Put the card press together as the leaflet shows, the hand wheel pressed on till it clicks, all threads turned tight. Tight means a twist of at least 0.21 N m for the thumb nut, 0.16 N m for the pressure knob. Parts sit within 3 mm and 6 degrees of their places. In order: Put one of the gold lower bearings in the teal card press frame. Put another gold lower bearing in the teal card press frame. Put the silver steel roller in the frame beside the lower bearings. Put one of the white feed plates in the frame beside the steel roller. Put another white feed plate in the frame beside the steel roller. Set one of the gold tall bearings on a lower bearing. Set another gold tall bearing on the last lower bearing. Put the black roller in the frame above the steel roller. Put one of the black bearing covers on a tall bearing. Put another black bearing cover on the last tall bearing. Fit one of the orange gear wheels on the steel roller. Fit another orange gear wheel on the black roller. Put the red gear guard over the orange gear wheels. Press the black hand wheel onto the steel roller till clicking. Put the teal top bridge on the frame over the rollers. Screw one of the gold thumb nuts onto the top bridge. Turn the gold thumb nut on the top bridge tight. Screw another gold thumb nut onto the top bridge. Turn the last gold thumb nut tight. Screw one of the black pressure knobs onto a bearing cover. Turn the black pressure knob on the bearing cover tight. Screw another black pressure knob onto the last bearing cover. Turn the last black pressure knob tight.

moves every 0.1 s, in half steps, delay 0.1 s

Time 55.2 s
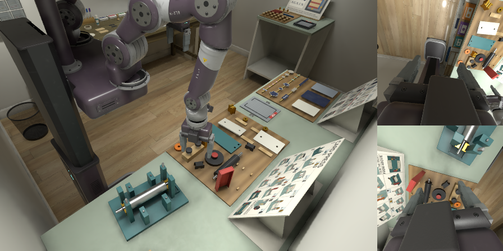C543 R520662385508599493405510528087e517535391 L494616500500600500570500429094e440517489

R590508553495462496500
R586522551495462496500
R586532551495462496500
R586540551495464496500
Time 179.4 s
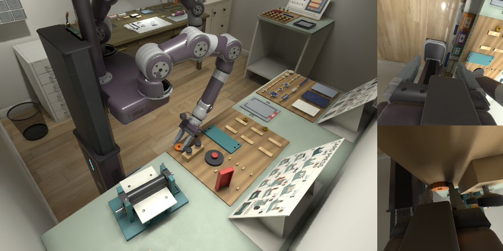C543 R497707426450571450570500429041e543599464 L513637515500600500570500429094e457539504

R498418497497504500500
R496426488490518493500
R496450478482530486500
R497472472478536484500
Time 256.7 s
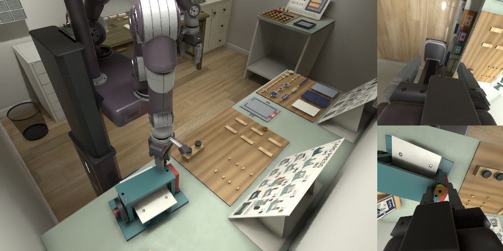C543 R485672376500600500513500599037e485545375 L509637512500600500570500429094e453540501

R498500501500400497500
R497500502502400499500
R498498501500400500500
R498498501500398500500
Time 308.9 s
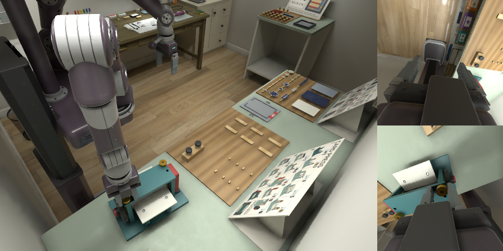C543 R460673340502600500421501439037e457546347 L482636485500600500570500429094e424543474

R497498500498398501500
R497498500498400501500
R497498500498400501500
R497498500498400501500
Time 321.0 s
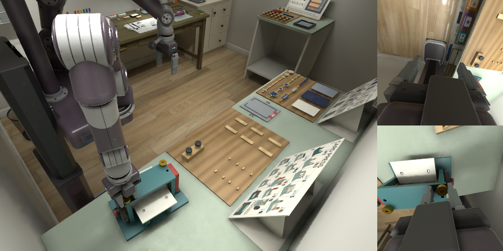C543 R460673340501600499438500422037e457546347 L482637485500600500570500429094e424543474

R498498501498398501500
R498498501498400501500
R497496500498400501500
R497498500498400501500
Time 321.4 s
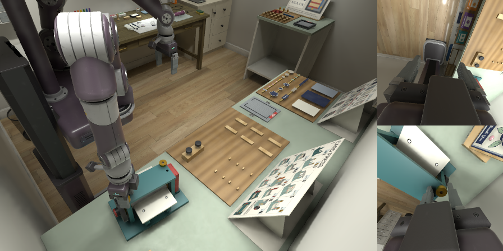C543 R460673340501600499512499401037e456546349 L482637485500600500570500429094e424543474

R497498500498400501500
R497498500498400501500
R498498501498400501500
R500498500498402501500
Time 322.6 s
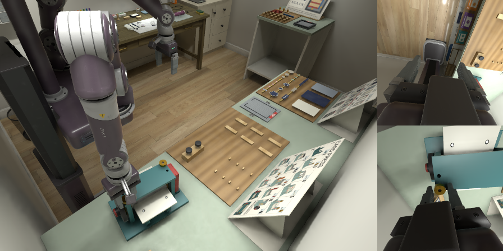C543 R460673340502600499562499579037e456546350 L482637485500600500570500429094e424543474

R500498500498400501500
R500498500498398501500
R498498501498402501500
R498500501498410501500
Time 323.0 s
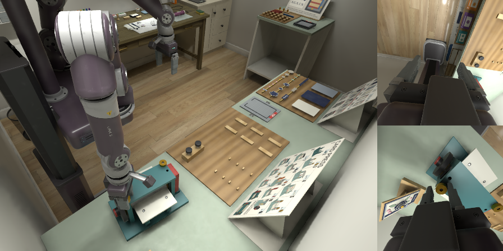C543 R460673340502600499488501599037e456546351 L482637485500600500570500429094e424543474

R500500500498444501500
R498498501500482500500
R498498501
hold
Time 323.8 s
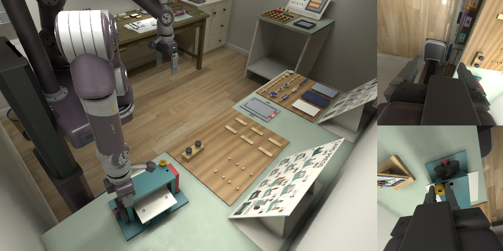C543 R459673341502600500456500590025e456546351 L482637486500600500570500429094e424543474

R500498493499584498500
R498498494499598498500
R498498494499602498500
R498498497500604497500
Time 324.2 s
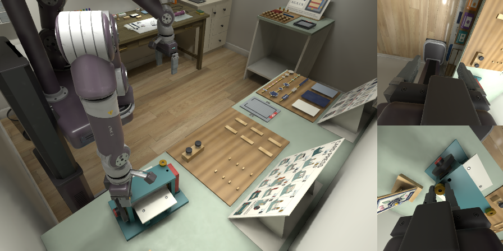C543 R460673340501600500524500597025e456546350 L482637485500600500570500429094e424543474

R497498500500602497500
R497498500500602497500
R498498501500600497500
R500498503500602497500
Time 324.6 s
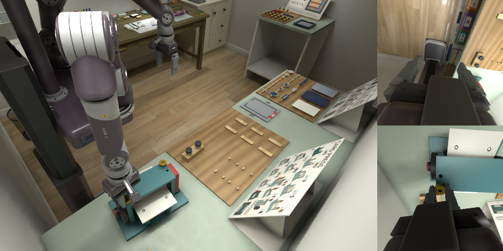C543 R460673340501600499580500560025e456546350 L482637485500600500570500429094e424543474

R500498503502602496500
R501498504502600496500
R502498506500598497500
R502498506500600497500
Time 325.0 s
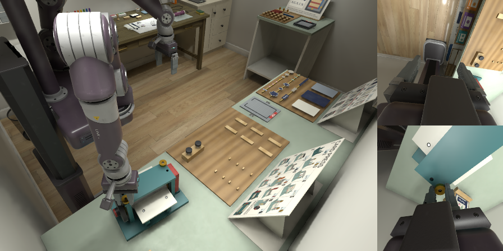C543 R459673339501600500599499485025e456546349 L482636485501600500570500429094e424543474

R503498508499602496500
R505496506499600496500
R506496508502598496500
R507496507502600496500
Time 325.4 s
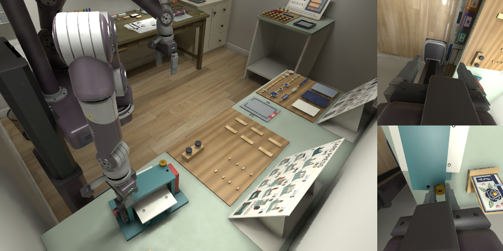C543 R458673339500600499551499414025e456546349 L482636485501600500570500429094e424543474

R507496507500600497500
R509496506500600497500
R509496506499600496500
R511496505499600496500
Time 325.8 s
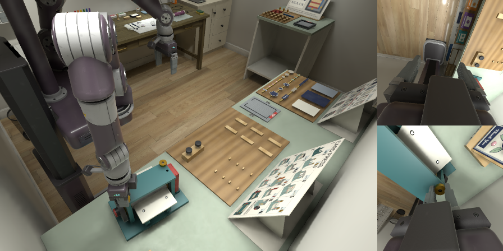C543 R458673340500600500486500401025e456546349 L481636485501600500570500429094e424543474

R511496505499600496500
R510496503499600496500
R510496503498600497500
R510498503499598498500
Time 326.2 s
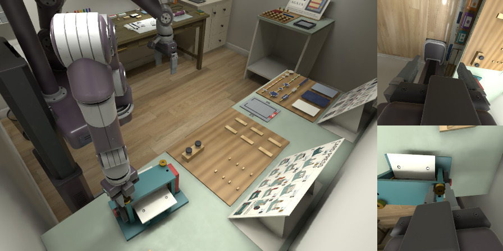C543 R458673340501600500420501440025e457546346 L481636485501600500570500429094e424543474

R508498501499600498500
R508498501500600497500
R507498503500594497512
R506498501499554498500
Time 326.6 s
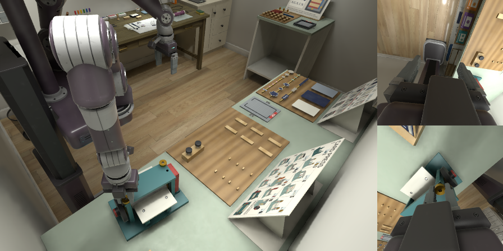C543 R459673340501600500401501513025e458546343 L482636485501600500570500429094e424543474

R506498501499510498500
R501500504499458498500
R495498504499418498500
R494498502500400500500
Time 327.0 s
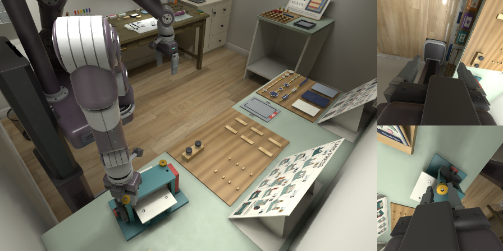C543 R460673340502600499400502497037e458545343 L482637485500600500570500429094e424543474

R497498502498398501500
R501498502497400500500
R501498502498400501500
R498498501498400501500
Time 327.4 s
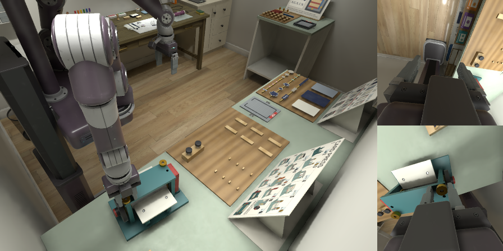C543 R460673340502600499425501434037e457546347 L482637485500600500570500429094e424543474

R496496501498400501500
R497496500498398501500
R497498500498398501500
R497498500498400501500
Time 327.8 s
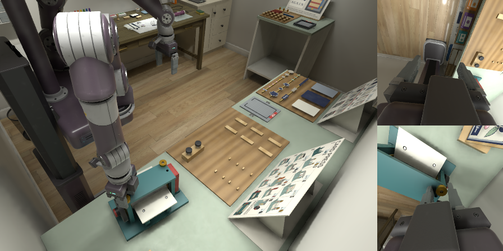C543 R460673340502600499504499400037e456546349 L482637485500600500570500429094e424543474

R498498501498408501500
R498498501498444501500
R498498501500482500500
hold
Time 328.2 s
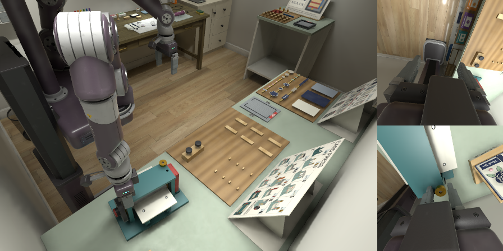C543 R460673340502600499547499412037e456546349 L482637485500600500570500429094e424543474

hold
R498498501500502500463
R498498501500506500500
R500500503500526500500
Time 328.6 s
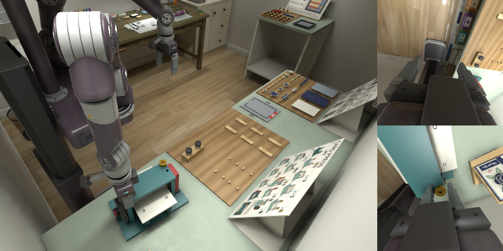C543 R460673340502600500546499411027e456546349 L482637485500600500570500429094e424543474

R500500503500548500500
R500500503500558500500
R500500503502560499500
R501500504502562499500
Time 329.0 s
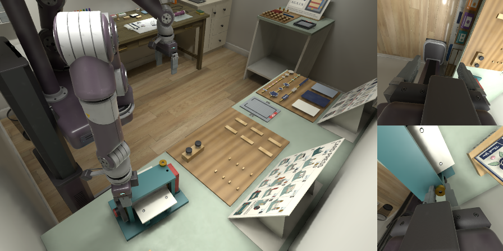C543 R460673340502600499512499401026e456546349 L482636485500600500570500429094e424543474

R501500504502558499500
R501500504502544499500
R500498503500482500500
hold
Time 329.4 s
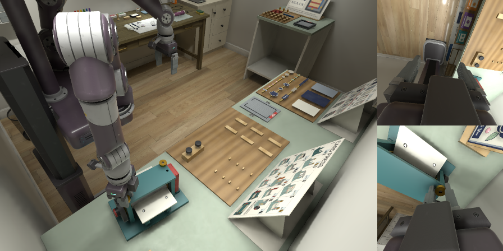C543 R460673339501600500480500402026e456546348 L482636485500600500570500429094e424543474

hold
hold
hold
R500498503500508500500
R500498503500518500500
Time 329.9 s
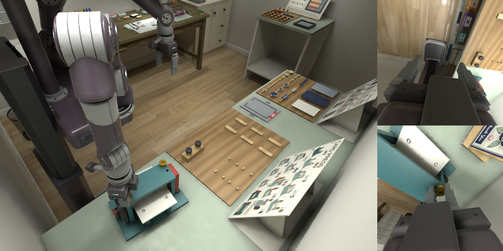C543 R460673340501600500492500400025e456546348 L482636485500600500570500429094e424543474

R500498503500524500500
R500498503500524500500
R500498503500518500500
hold
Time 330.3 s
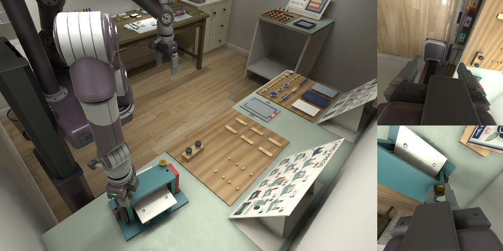C543 R460673339501600499477500403025e457546348 L482636485500600500570500429094e424543474

hold
R498498504500504500510
hold
hold
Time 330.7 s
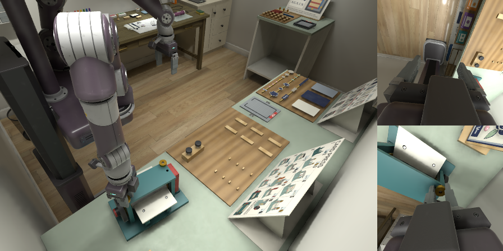C543 R460673340501600500477500403035e456546349 L482636485500600500570500429094e424543474

hold
R505482511499498498500
R518452524499490498500
R518448529500488500500
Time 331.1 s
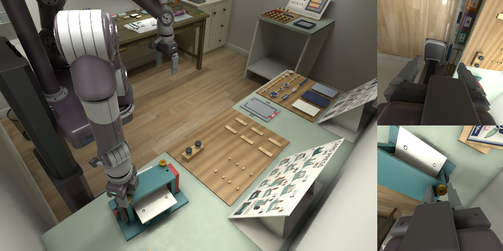C543 R461670341502600499477499403036e458541351 L482636485500600500570500429094e424543474

R510472520500492500500
hold
R502498506502498499513
R522486531502486499500
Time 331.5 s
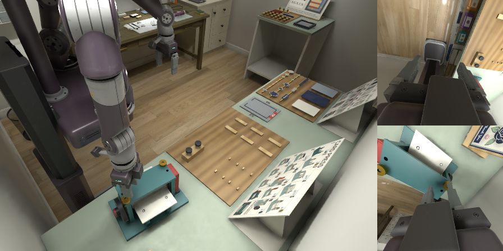C543 R463664344502600499483499402035e459537353 L482637485500600500570500429094e424543474

R546470563500470500500
R558462584500462500500
R557464585500462500500
R539476561500472500500e526478553
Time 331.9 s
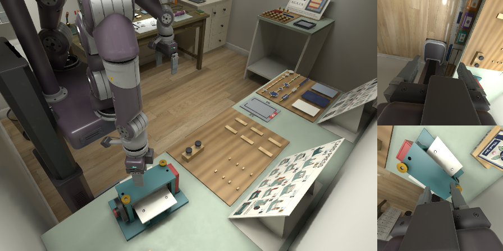C543 R475657360501600499508499400048e467530368 L482637485500600500570500429094e424543474

R524486540503482498500e512488533
R516494528505488496500e504496522 Le500500500
R510496525503490498500e509496516
R516486523500490500500e497490530
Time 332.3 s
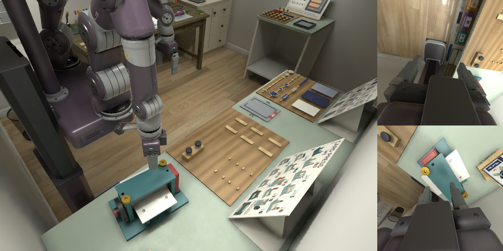C543 R479655366501600499518499402048e469528375 L482637485500600500570500429094e424543474

R516484523500488500500
R515486524500488500500
R525484538500484500500
R545478562502472499500
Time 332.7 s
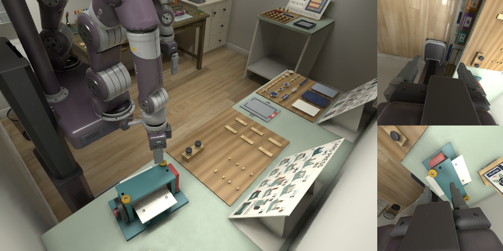C543 R483652371501600499527499404048e469526382 L482637485500600500570500429094e424543474

R556488578502462499500
R560512583502458499500
R560536580503458500500
R554552574503460500500
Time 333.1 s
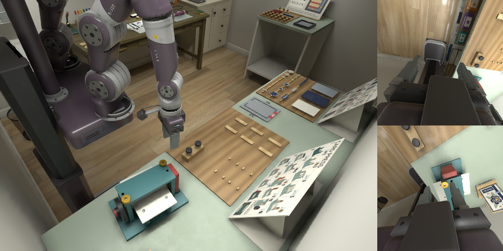C543 R497654389500600499556499417048e479529392 L482637485501600500570500429094e424543474

R552560571502460499500
R550560570502462499500
R550562572503462498500
R548564574503460498500
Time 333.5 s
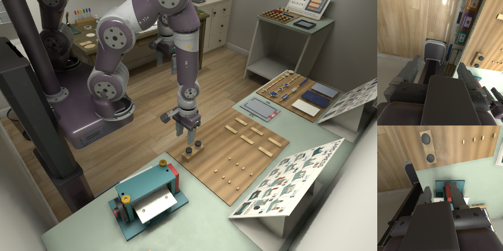C543 R509668405500600499578500437048e495541404 L482637485500600500570500429094e424543474

R549564571502460499500
R550562570502462499500
R545558566502464499500
R537548555502470496500
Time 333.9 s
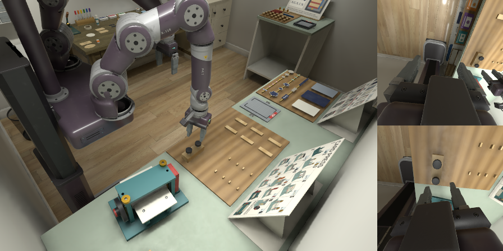C543 R520682420499600499593501462048e506555416 L482637485500600500570500429094e424543474

R524532537502480496500
R509512516502490499500
hold
hold
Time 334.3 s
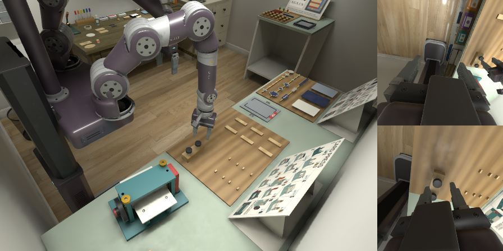C543 R524686425500600500596500471048e508560419 L482637485500600500570500429094e424543474

hold
hold
hold
R497500500
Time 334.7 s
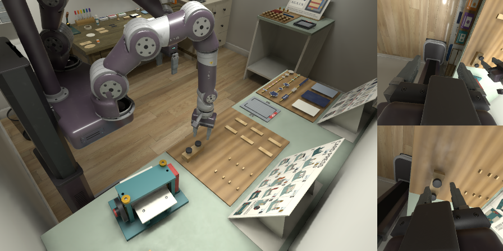C543 R523686425500600500596500471048e508560419 L482637485500600500570500429094e424543474

hold
R498498497
hold
hold
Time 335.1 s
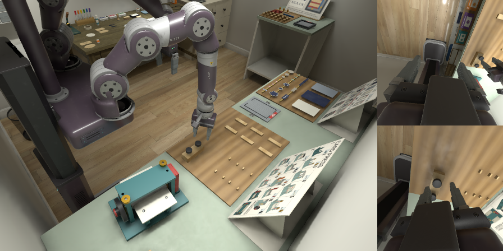C543 R524686424500600500596500471048e508560419 L482637485500600500570500429094e424543474

R486496501500498500500
R477494499500496500500
R482494499
hold
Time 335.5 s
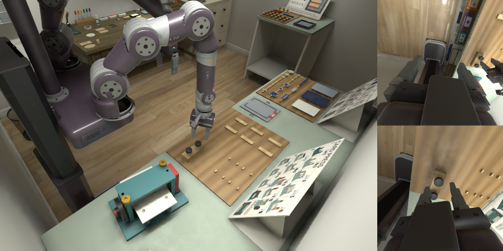C543 R521686424500600500596500473048e507559419 L482637485500600500570500429094e424543474

hold
hold
R498526501
R498552501
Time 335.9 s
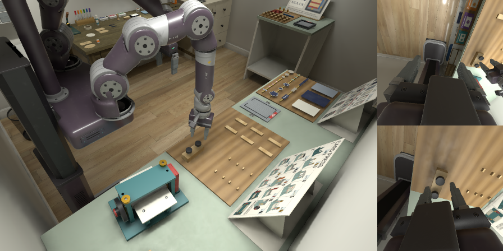C543 R521690424500600500596500473048e508561420 L482637485500600500570500429094e424543474

R498550501
R497538500e525536507 Le500502500
R497528500e519528506
R496522498e512522503 Le500504500
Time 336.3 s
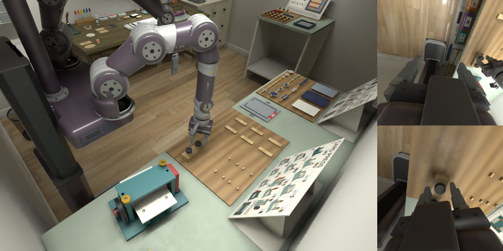C543 R521698424500600500596500473048e513570421 L482637485500600500570500429094e424543474

R497510500
hold
hold
hold
R497498500500500500460
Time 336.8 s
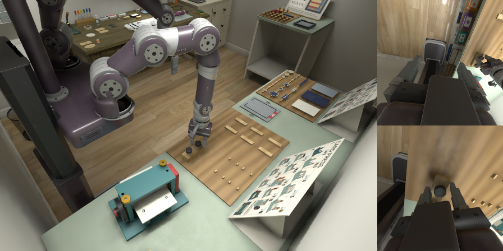C543 R521699424500600500596500473048e514572421 L482637485500600500570500429094e424543474

R497498500500500500460
R497498500500500500460
R497498500500500500490
R497498500500500500490
R497498500502500499490
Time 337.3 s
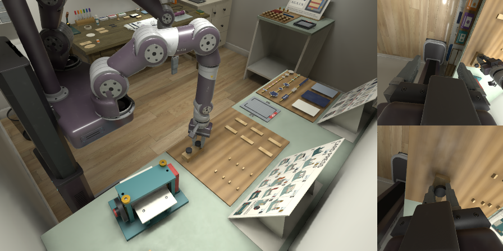C543 R521699424500600500596500473028e514572421 L482637485500600500570500429094e424544474

hold
R498498501500500500500
hold
hold
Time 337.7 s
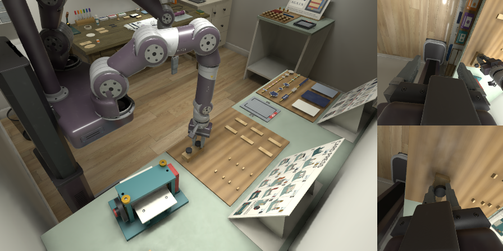C543 R521699424500600500596500473028e514572421 L482637485500600500570500429094e424544474

hold
R497458500e476464490 Le498506501
R494420495500498500500e453428480 Le497504500
R478414474500488500500
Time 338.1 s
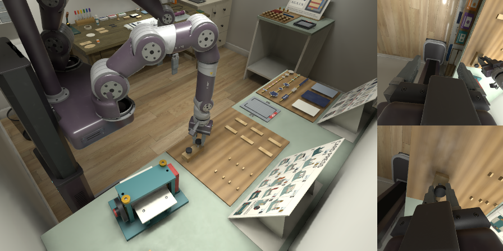C543 R521691424500600500596500474028e508564419 L482637485500600500570500429094e423544474

R466426450500476500500
R459440433500468500500
R456448426500466500500
R453448425500466503500
